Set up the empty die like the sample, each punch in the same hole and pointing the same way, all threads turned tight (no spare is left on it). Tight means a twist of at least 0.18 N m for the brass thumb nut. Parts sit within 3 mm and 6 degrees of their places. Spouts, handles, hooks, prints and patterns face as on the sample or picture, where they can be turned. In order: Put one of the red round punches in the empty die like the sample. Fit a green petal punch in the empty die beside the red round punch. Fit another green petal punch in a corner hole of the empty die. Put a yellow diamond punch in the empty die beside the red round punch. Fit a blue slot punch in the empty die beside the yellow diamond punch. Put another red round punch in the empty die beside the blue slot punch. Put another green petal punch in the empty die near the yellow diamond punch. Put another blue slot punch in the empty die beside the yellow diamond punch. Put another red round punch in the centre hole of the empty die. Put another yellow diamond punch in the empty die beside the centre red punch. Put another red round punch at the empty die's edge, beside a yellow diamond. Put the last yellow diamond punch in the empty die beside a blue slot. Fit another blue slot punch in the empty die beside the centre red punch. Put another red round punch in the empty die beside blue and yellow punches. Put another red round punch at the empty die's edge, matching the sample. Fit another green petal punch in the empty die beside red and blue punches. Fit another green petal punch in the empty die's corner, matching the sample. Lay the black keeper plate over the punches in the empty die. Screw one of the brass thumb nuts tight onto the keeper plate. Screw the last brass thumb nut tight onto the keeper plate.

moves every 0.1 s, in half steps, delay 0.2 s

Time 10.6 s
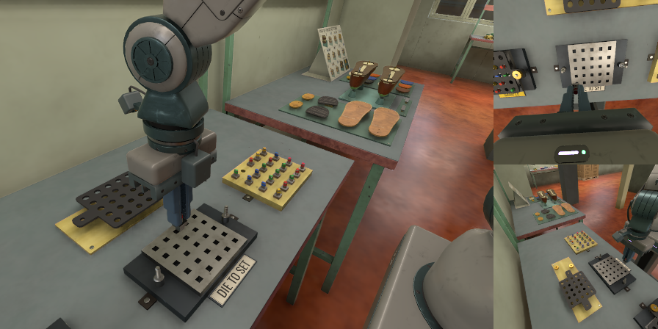C533 R483577326500600500554500584008e545459311

R472542518
R470558521
R470568521
R479566514
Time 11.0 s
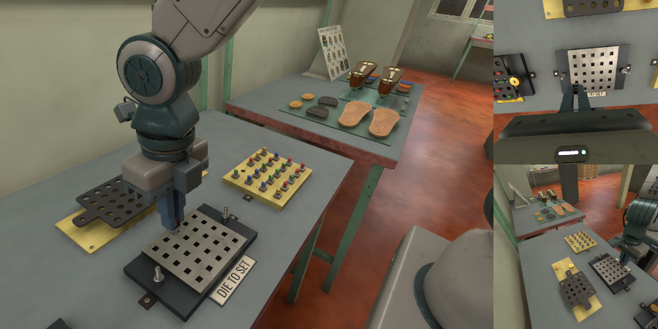C533 R479583328501600500554500584008e539462313

R488554508
R497538503
R500524500
R500512500
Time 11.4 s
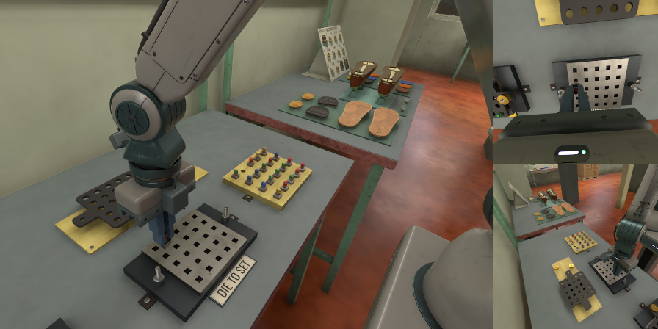C533 R475596332501600500554500584008e529470317

hold
hold
hold
R501500499
R501502499
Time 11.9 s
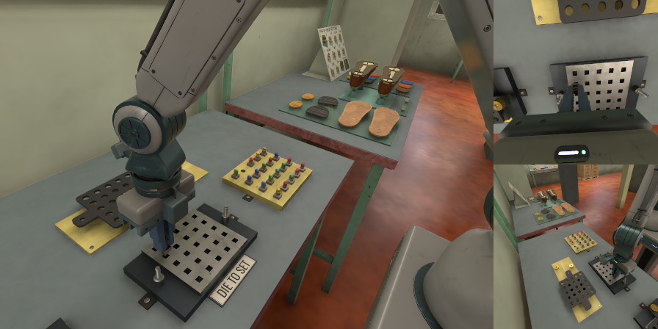C533 R475599332500600500554500584008e527471318

R501506499
R501508501
R501510501
R500512500
R500512500
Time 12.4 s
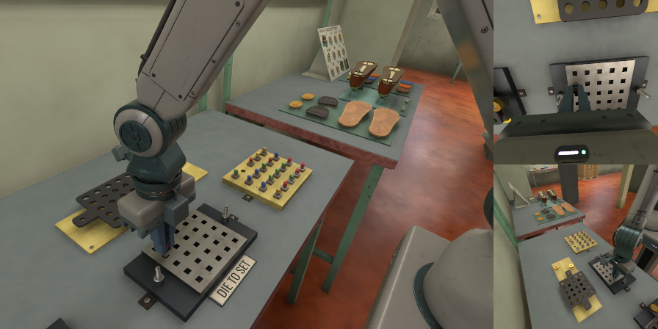C533 R475600332501600500554500584008e526472318

R500510500
R500506500
hold
hold
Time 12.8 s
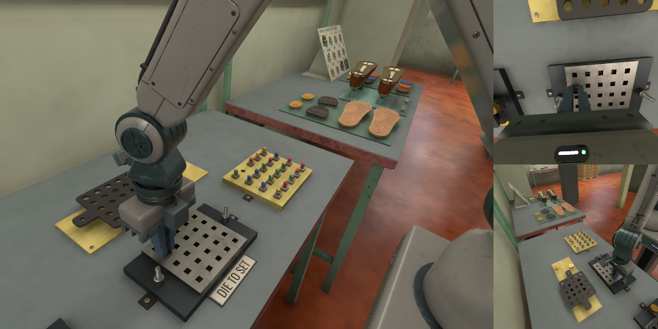C533 R475603332501600500554500584008e525473318

R500500500500500500510
R500500500500500500506
hold
hold
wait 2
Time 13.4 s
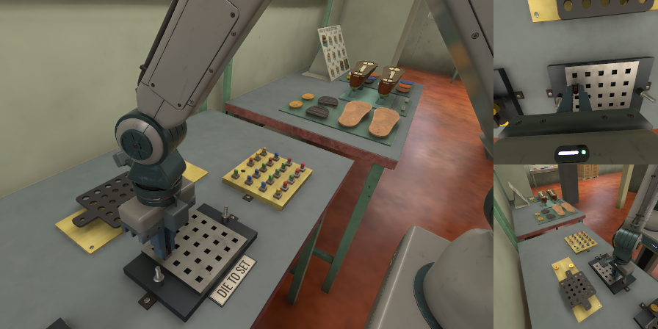C533 R475603332501600500554500584014e525473318

hold
R500492500
R501482501500500500508
R505468507
R508458518
R519460542
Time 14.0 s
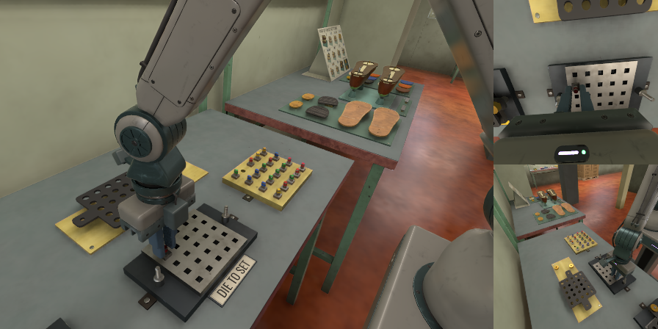C533 R475601332501600500554500584022e526473318

R531474572
R542490593
R543500600
R544504603
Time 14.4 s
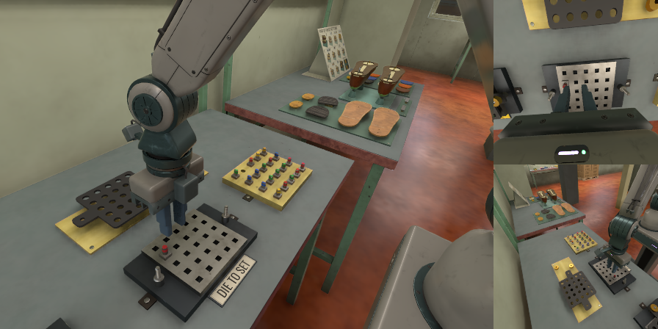C533 R478594340500600500554500584022e532468321

R544504603
R545504604
R545504604
R545504602
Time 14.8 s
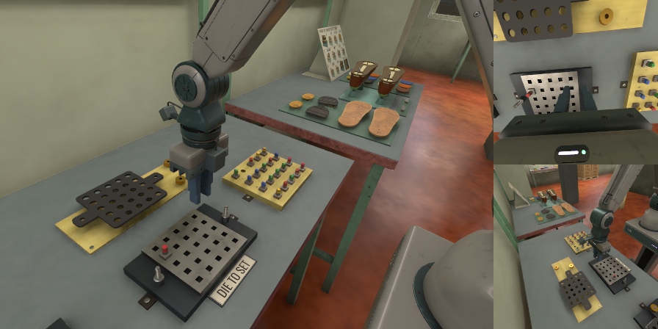C533 R488594361501600500554500584022e537469332

R545504602
R543508597
R540518589
R529532568
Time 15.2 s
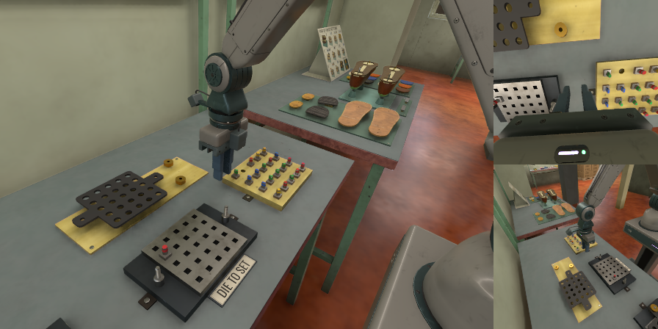C533 R497595383501600500554500584022e542472343

R519544542
R508542518
R503532506
R499518501
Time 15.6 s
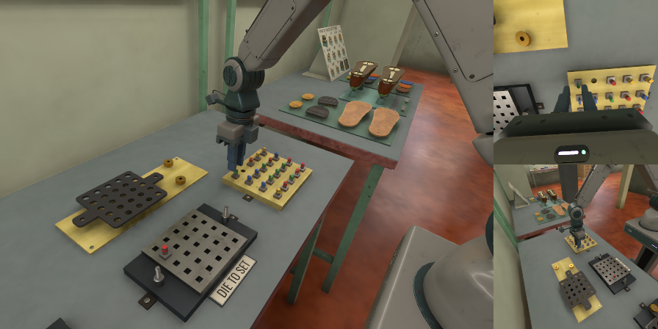C533 R504601397501600499554500584022e543478353

hold
hold
hold
R501500499500500500478
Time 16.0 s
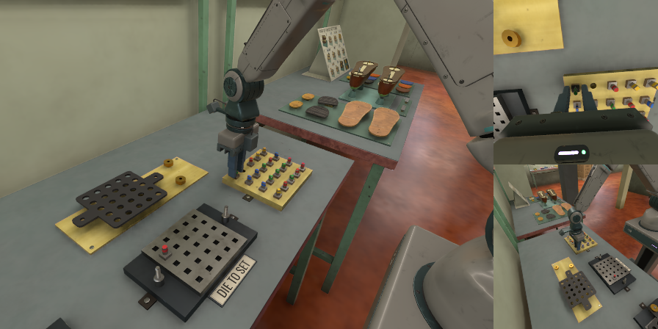C533 R504606398501600500554500584022e542481355

hold
R500500500
hold
R500496500
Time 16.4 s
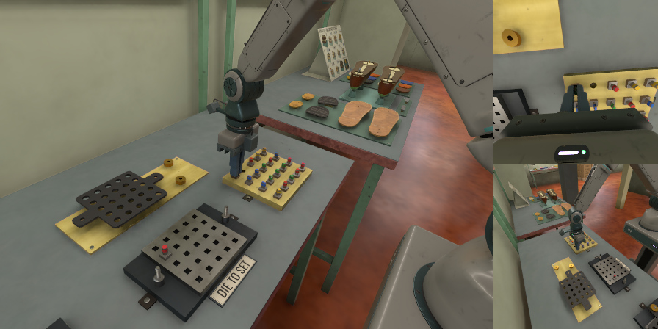C533 R504606398501600500554500584006e542481355

R500488500
R500476500
R499460499
R497446492500498500500
R490438469500488500500
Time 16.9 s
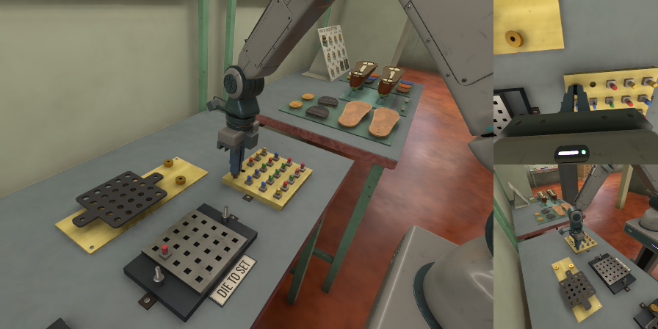C533 R504603398501600500554500584006e542480354

R482440445500474500500
R474460422500456500500
R468482405499440499500
R466496398499430499500
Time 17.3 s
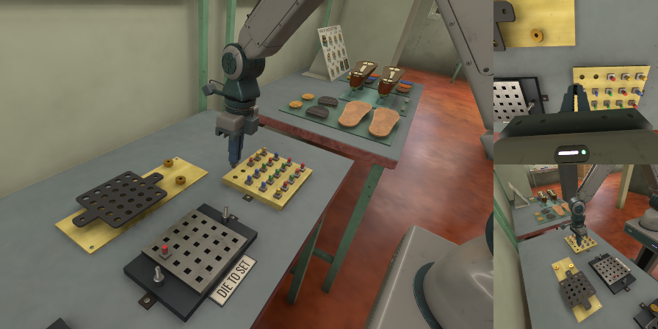C533 R502592392500600500546500589006e546472347

R465500397500426500500
R465500397500426500500
R466500398500426500500
R466500398500426500500
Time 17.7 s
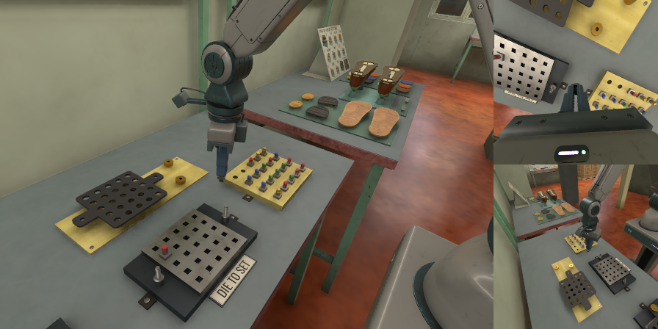C533 R495589372501600500500500600006e546467339

R466500398500426500500
R465500397499428501500
R465502399499432501500
R470510409500444500500
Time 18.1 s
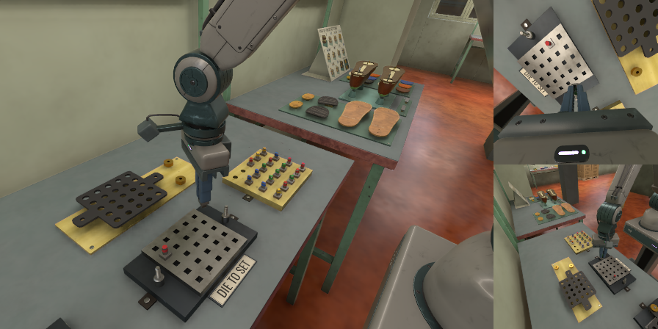C533 R488590350501600501448500586006e544466333

R474520422500458500500
R482534448499478499500
R492542476
R497536492499500501500
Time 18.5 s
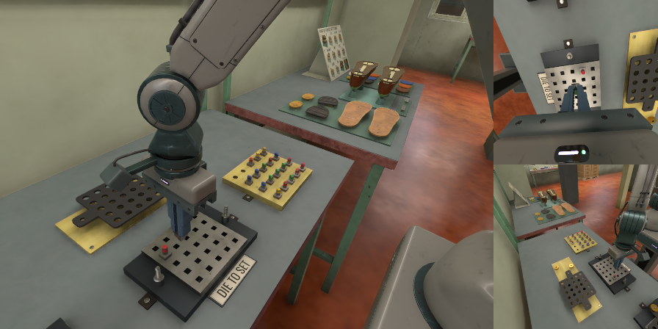C533 R481592331501600501418500557006e539467329

R500524497
R500512500
hold
hold
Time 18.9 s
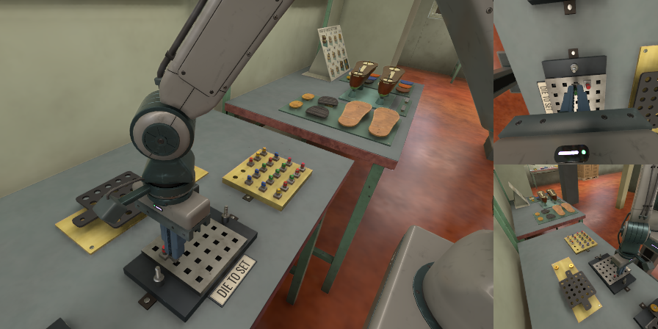C533 R480599328501600500416500554006e533471330

hold
hold
R501502501
R501504501
R500508500
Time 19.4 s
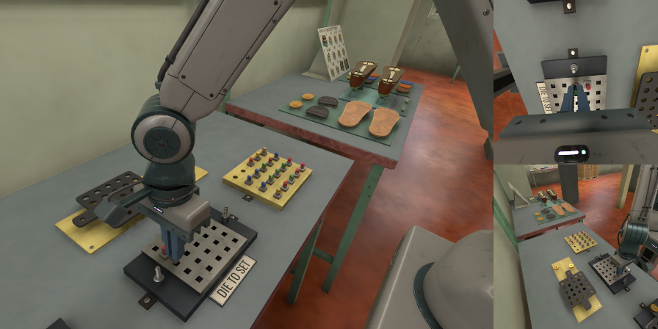C533 R480600328501600500416500555006e533471330

R500510500
R500512500
R501512499
R500510500
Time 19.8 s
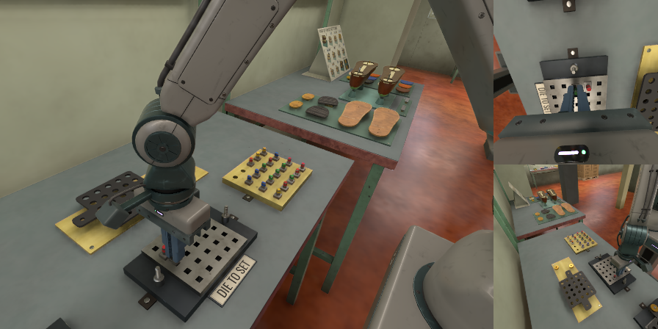C533 R480601328501600500416500555006e532472330

R500506500
hold
hold
hold
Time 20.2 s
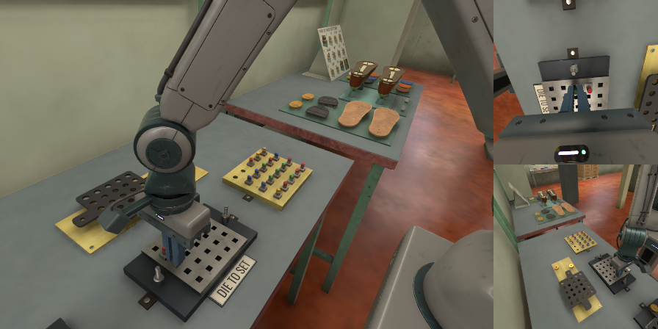C533 R480603328501600500416500555006e531473330

R500500500500500500510
R500500500500500500508
hold
hold
R500494500
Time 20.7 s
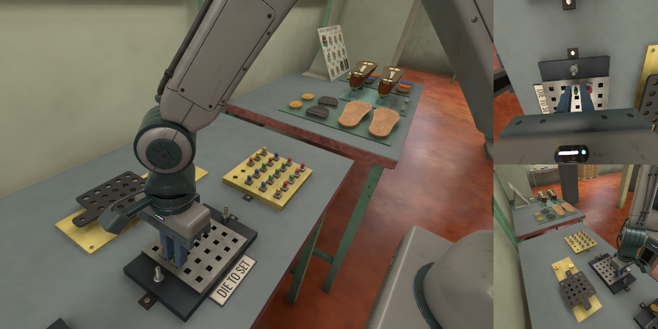C533 R480603328501600500416500555016e531473330

R500484500
R504470504500500500508
R510458512
R524460533500510500500
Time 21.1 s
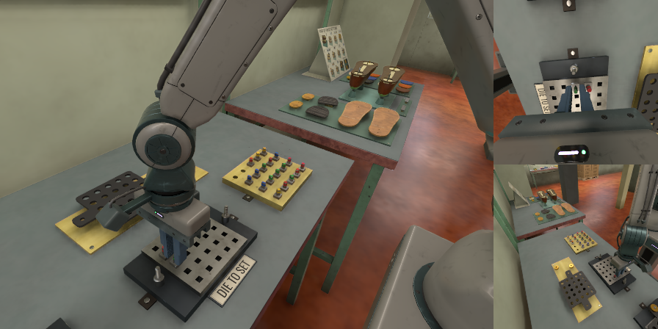C533 R480601328501600500416500554017e532472330

R539472558500528500500
R553486579500546500500
R559496587500560500500
R563502588499568499500
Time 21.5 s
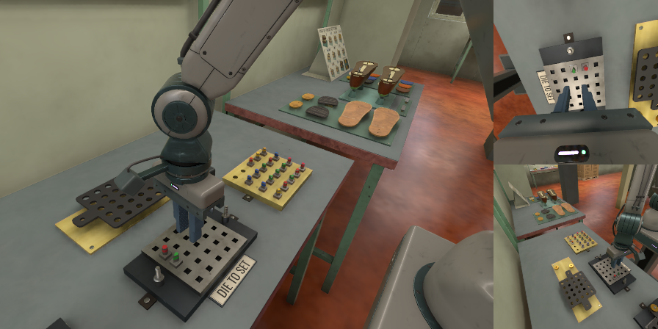C533 R486594337500600500424500565022e540467331

R561504590499572499500
R563504591501572499500
R561504590501572499500
R563504588500572500500
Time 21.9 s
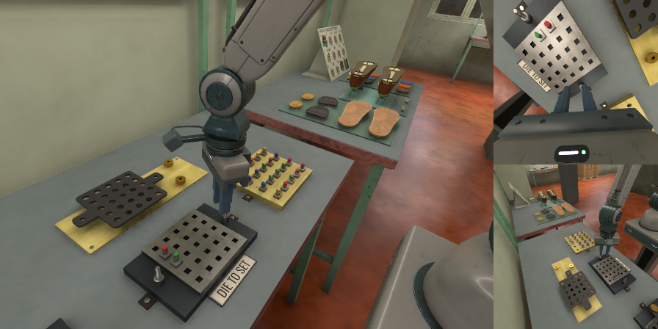C533 R499594355501600499465501593022e547465335

R563504591500572500500
R563504591500570500500
R561504590500568500500
R558508584501560499500
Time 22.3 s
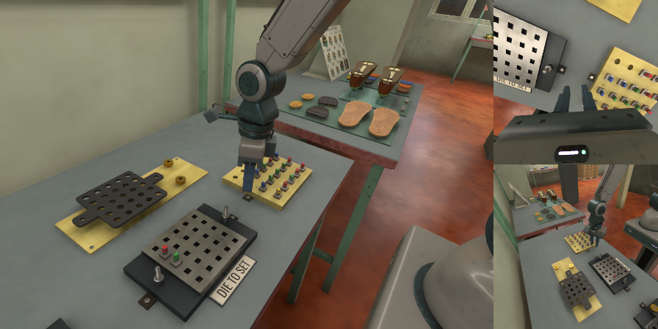C533 R512595374501600499516501599022e551465340

R554518577501544499500
R540530559500526500500
R527540539
R513540518500502500500
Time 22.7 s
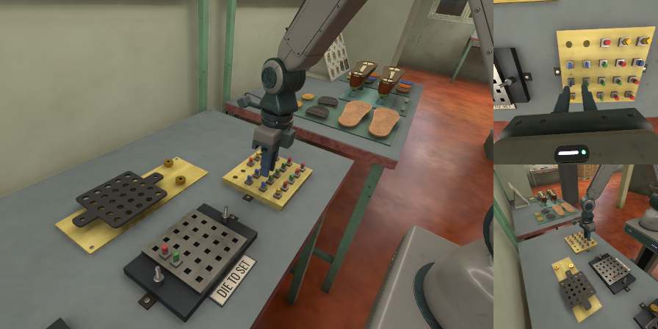C533 R524598391501600499552500585022e554468347

R503532506
R499520501
R499508499
hold
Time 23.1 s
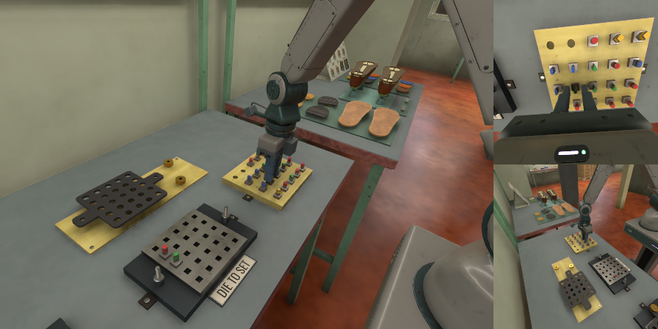C533 R527605394501600499555501584022e553473354

hold
hold
R500500500500500500478
hold
hold
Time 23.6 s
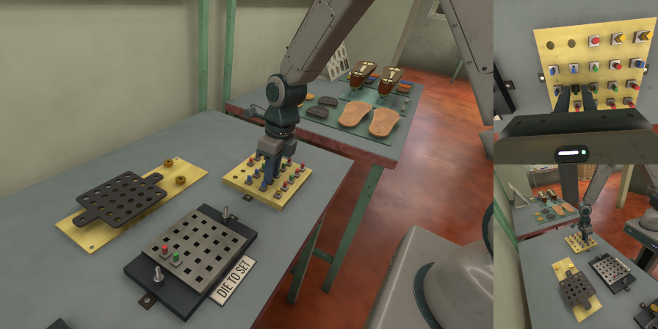C533 R527606394501600499554500584022e553474354

hold
R500494500
R500484500
R500466500
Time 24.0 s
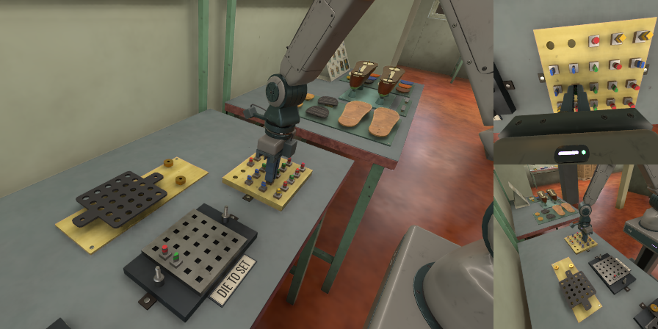C533 R527606394501600499554500584006e553474354

R500448497
R495442487500494500500
R488444472500484500500
R479456458500468500500
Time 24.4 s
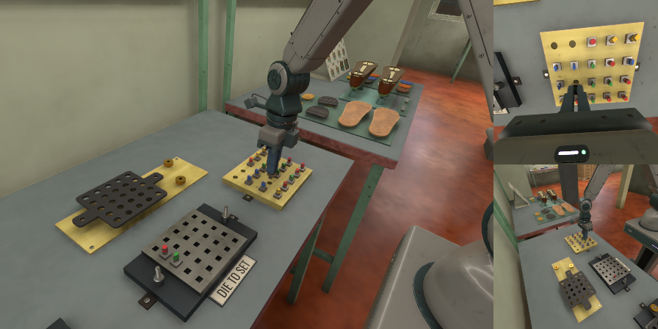C533 R527598394500600499554500584006e555470350

R474472446501450499500
R472486439501432499500
R469494436500418500500
R469498436500410500500
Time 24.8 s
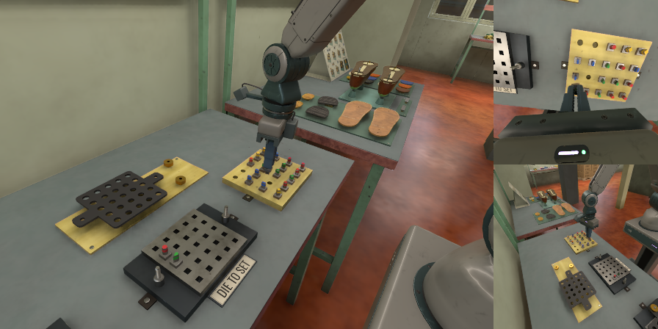C533 R522590384501600500529500596006e558464342

R469500436500408500500
R469500436500408500500
R471500437499408499500
R471500437499406499500
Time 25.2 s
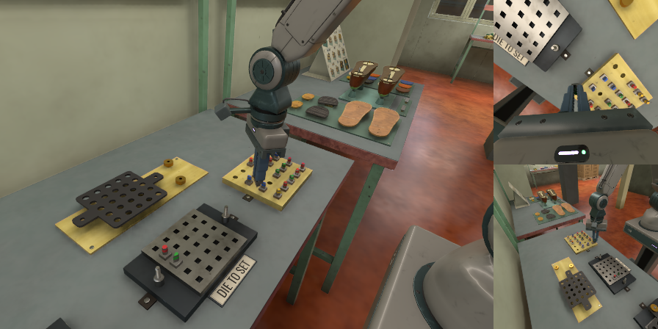C533 R515589371501600501464500593006e559462339

R469500436500406500500
R469500436500406500500
R469500436500408500500
R469500436500408500500
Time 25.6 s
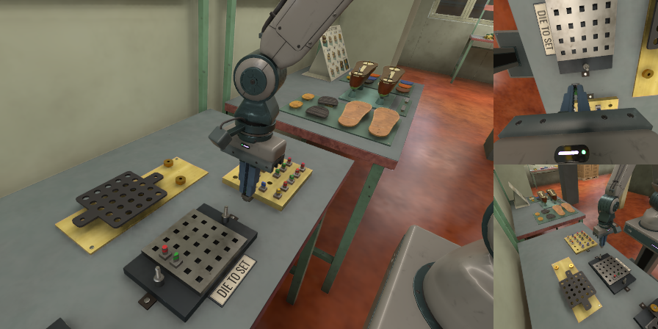C533 R509589358501600501413501550006e558461337

R471500435499408501500
R471498435497406500500
R469498436499406499500
R468500438500410500500
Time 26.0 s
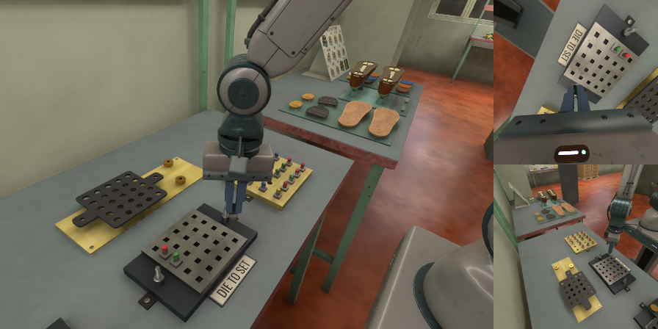C533 R503589344501600501401501484006e557462337

R469502436500418500500
R469504436499432501500
R471510437499450501500
R475522447500468500500
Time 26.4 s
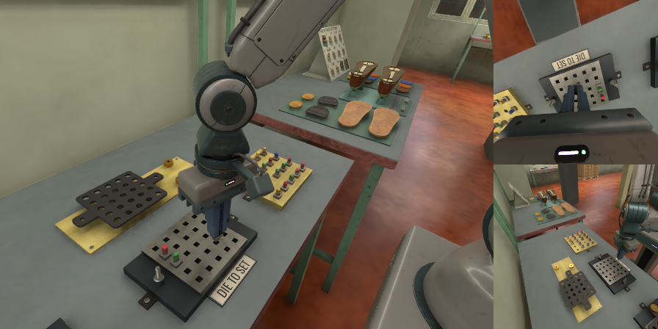C533 R496590331501600501430502429006e553464339

R483538462499484499500
R491544481
R498536493
R501520499
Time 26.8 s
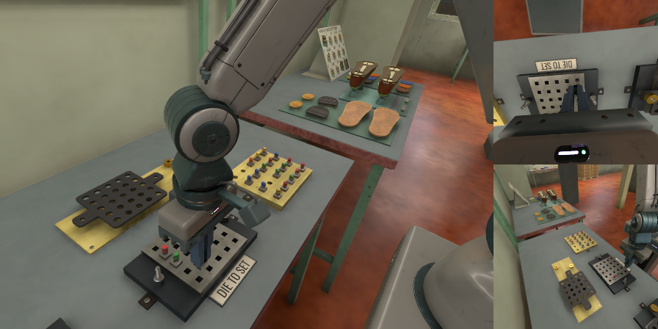C533 R492596321501600500446501416006e545468339

R500508500
R500502500
hold
hold
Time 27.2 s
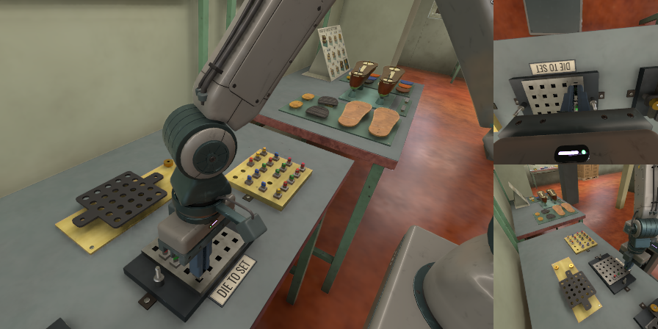C533 R491599321501600500446501416006e541471340

R500500500
R500502500
R500506500
R501510501
R501512501
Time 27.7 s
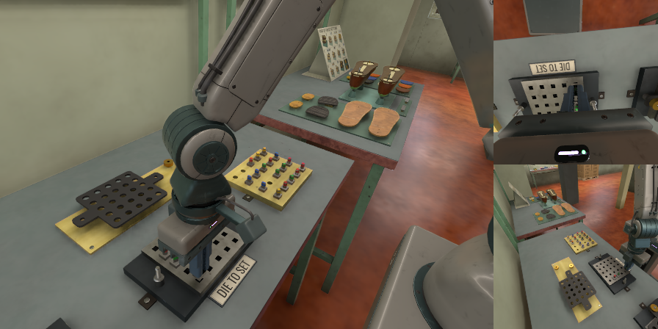C533 R491600321501600500446501416006e541471340

R500510500
R500510500
R500510500
hold
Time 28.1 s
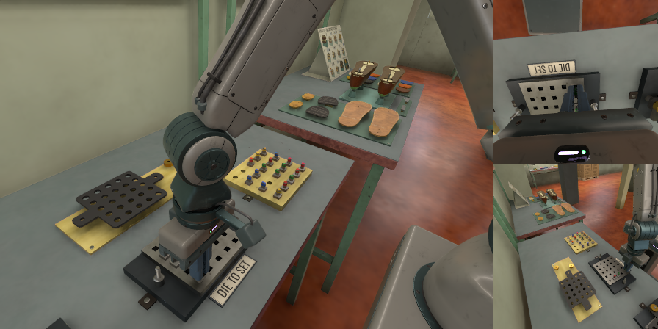C533 R491602321501600500446501416006e539472340

hold
hold
R500500500501500501510
R500500500501500501508
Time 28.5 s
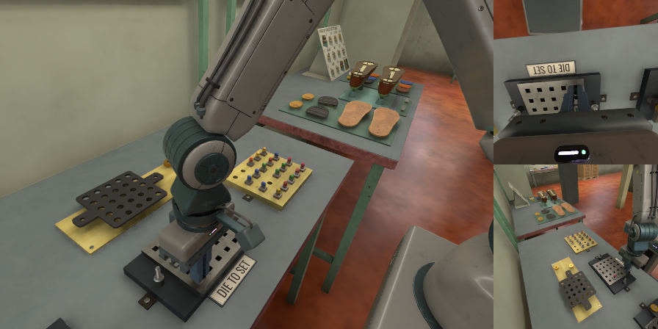C533 R491603321501600500446501416006e538473340

R500500500500500500500
hold
R500494500
R501484499
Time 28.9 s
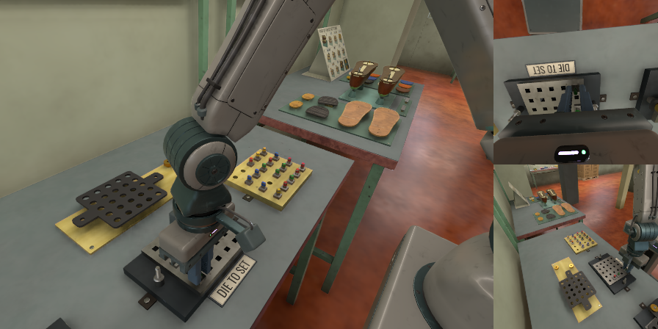C533 R491603321501600501445501416014e538473340

R503472503500500500508
R508462512500502500500
R514460524500508500500
R523472535500522500500
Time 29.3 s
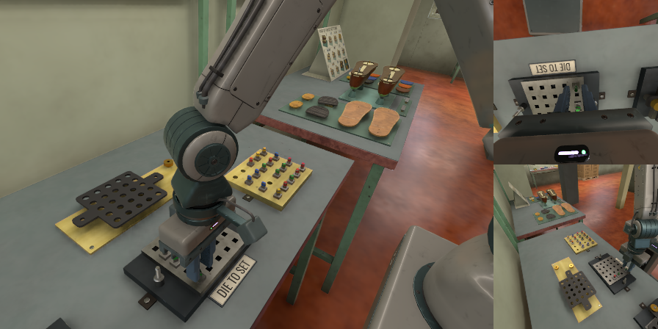C533 R492599321501600501445501416022e540471340

R530484544500540500500
R530494550500558500500
R532500551499574499500
R533502550500586497500
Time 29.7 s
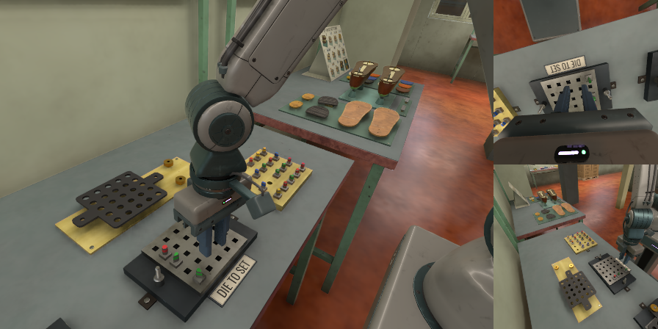C533 R497594329501600501429501430022e549466339

R533502550500592497500
R530502547500594500500
R530502550500594500500
R532502551501592499500
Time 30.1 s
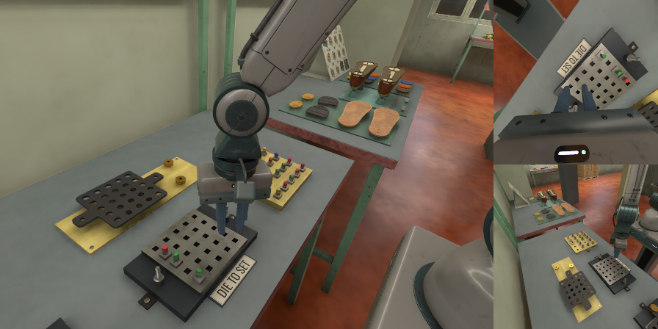C533 R504594339501600500401501485022e553464338

R533502550501592499500
R532502548500592500500
R532502548500594500500
R532502551501594499500
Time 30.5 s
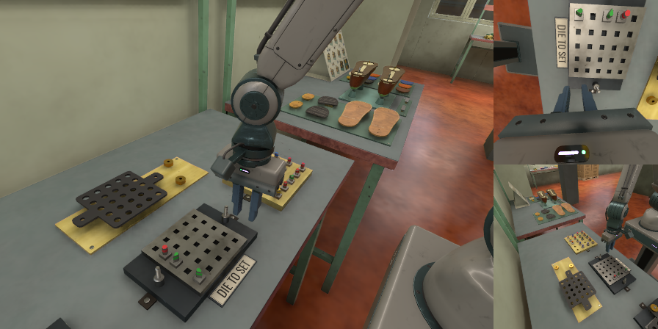C533 R510595349501600499414501551022e555462336

R532502551501592499500
R532502548500592500500
R532502548500594500500
R532502551501594499500
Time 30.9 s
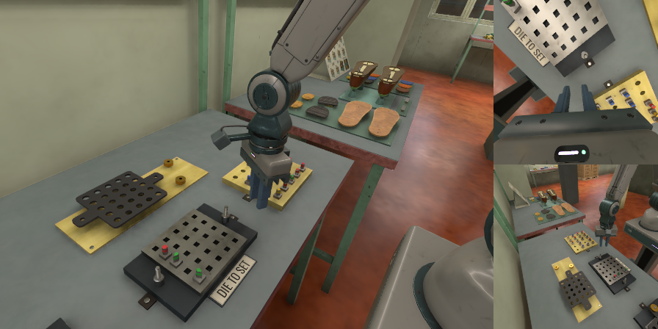C533 R517595360501600499465501594022e556462336

R530504550501586499500
R532504548500576500500
R532508548500560500500
R532514548500542500500
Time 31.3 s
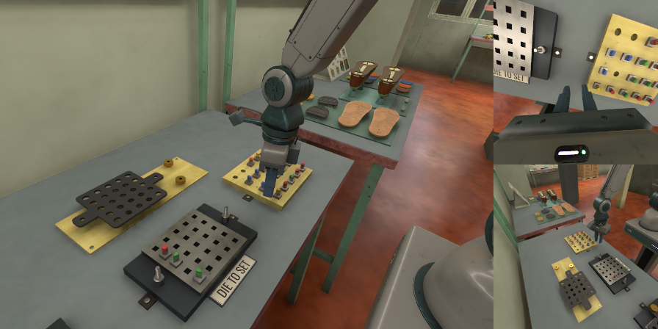C533 R523596370501600499529500596022e555462337

R527526541500524500500
R520538529501510499500
R512540517
R505532507500500500500
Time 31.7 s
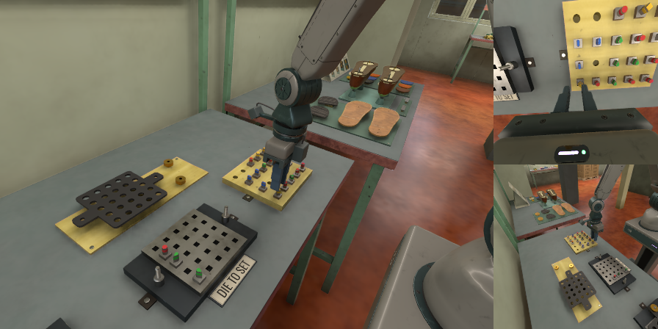C533 R529600379500600499554501584022e555465342

R501520501
hold
R499502499
hold
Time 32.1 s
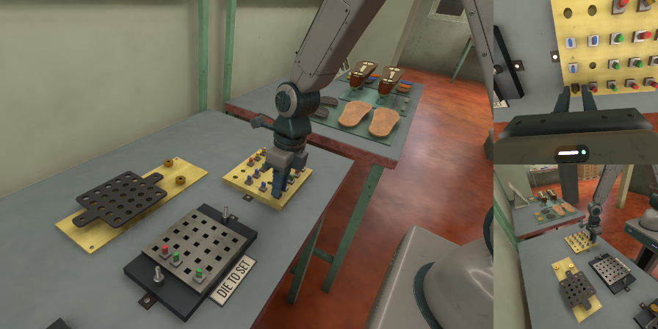C533 R530606381501600499555500584022e553469347

hold
R500500500500500500478
hold
hold
hold
